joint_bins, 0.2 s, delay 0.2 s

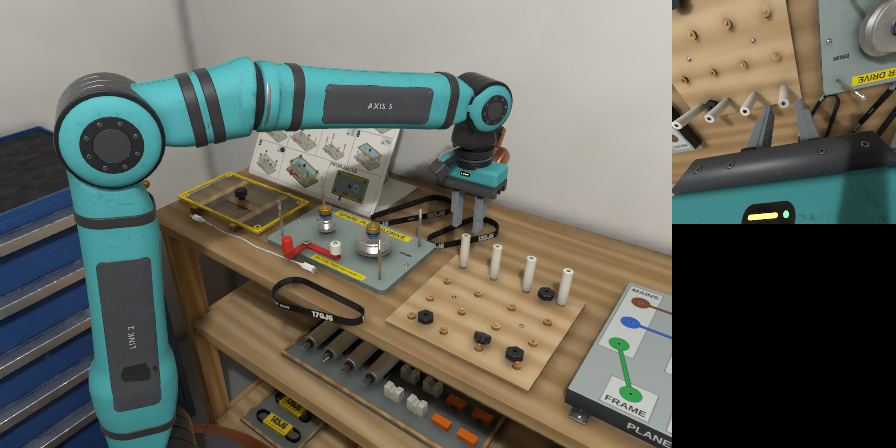R joints 40 2 98 0 79 -27, 538 -397 109, 0 -1 -100, 22 98 -1, 30. Camera -297 -589 612, 75 42 -51, 46 -89 -5

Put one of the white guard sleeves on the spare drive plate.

128 129 131 128 124 128 70
